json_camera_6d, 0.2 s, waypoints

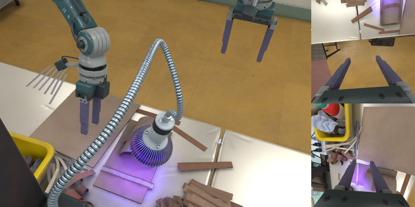R -172 55 765, -15 84 52, 36 -44 82, 43. L 221 -131 744, -2 68 73, -93 -28 23, 80. Camera 710, 1 -68 -73
{"right": {"position": [-0.172, 0.055, 0.765], "rotation": [-0.922, -0.309, 0.234, 0.357, -0.440, 0.824], "gripper": 0.043}, "left": {"position": [0.221, -0.131, 0.744], "rotation": [-0.362, 0.680, -0.637, -0.932, -0.278, 0.234], "gripper": 0.080}}

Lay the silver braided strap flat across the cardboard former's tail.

{"right": {"position": [-0.182, 0.040, 0.766], "rotation": [-0.921, -0.314, 0.230, 0.356, -0.443, 0.823], "gripper": 0.043}, "left": {"position": [0.221, -0.131, 0.744], "rotation": [-0.362, 0.680, -0.637, -0.932, -0.277, 0.235], "gripper": 0.080}}
